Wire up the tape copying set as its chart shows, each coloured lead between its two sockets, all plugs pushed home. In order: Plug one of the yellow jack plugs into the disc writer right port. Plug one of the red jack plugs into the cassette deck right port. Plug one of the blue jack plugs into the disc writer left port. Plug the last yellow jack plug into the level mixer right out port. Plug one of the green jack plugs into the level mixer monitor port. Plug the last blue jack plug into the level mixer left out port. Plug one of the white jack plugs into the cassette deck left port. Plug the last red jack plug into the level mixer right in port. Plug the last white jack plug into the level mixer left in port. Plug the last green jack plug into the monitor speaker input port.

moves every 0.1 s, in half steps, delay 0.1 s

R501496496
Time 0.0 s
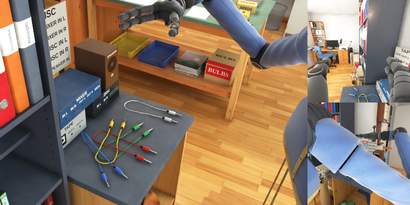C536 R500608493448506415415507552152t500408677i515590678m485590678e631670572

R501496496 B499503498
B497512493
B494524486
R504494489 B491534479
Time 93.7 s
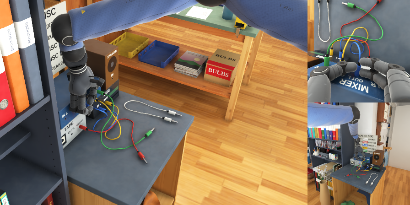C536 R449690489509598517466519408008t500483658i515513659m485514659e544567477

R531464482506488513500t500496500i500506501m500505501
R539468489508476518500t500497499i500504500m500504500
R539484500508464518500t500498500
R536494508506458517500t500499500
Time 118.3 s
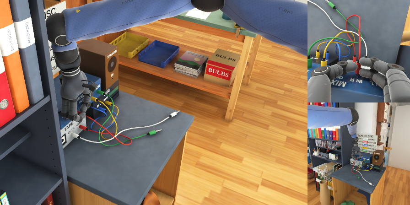C536 R443689477509599507461510409004t500485659i515511660m485512661e540571473

R485492505
hold
hold
R498494499t500511493i500491495m500491495
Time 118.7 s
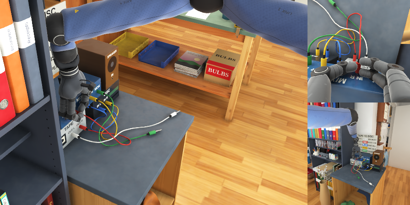C536 R442689478508599508462510408004t500485659i515511660m485512661e540571472

R501496496t500503498i500497499m500497499
R504496495t500499500i500501500m500501500
Rt500498500i500503500m500503500
Rt500497500i500504500m500504500
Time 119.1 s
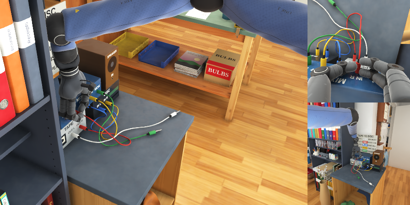C536 R442689477508599508462510408005t500484660i515511660m485512661e541571473

Rt500496500i500506500m500505500
Rt500495499i500506500m500507500
Rt500498499m500507499
hold
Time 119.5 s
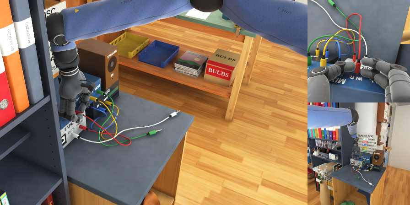C536 R442689477508599508461510408016t500479659i515517660m485518661e541571473

R506498496502502505500
R512500492506504513500
R517500489507506516500m500499500
R519498490507504516500m500498500
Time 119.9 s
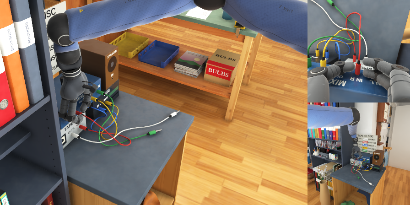C536 R444690477502599510459510410019t500479659i515519660m485522660e547570480

R512496492506502513500m500497500
hold
hold
Rt500502500i500498500m500499500
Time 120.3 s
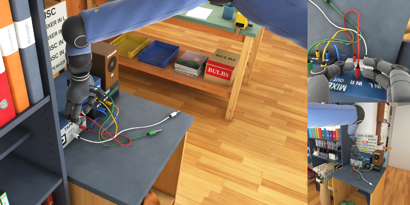C536 R446690476495599514457510411017t500479659i515519660m485519660e551569484

Rt500505500i500495500m500495500
Ri500495500
Rt500504500i500494500m500495500
Rt500501500i500494500m500495500
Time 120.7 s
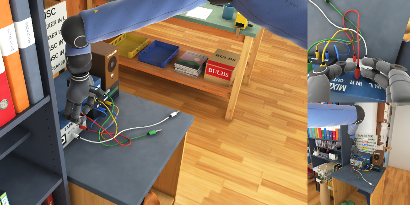C536 R446690476495599513457510411009t500483659i515514660m485515660e551569484

Rt500498500i500494500m500495500
Ri500495499m500495500
Rt500504498i500498498m500498499
Rt500509495i500496496m500495496
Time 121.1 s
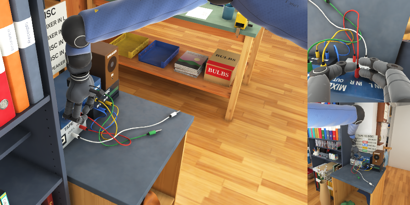C536 R445690476495599513457510410005t500482659i515508660m485511660e551569484

Rt500510495i500496497
Rt500509495i500496498m500493496
Rt500508496i500496499
Rt500508496
